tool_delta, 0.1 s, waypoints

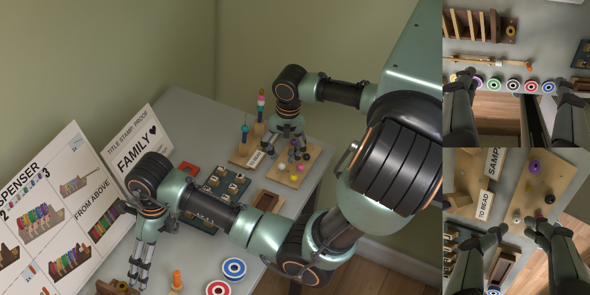R 178 1265 1224, 0 100 0, 100 0 -5, 26, tips 0 -22 146, 12 21 147, -12 21 147. L -112 1156 831, 0 100 0, 45 0 89, 126, tips 0 75 145, 12 -74 147, -12 -74 147. Base. Camera 2127, 1 71 70, 100 -2 0

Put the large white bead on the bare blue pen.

R500500520500500500499t500500500i500500500m500499500 L500500500500500500500 B500500500
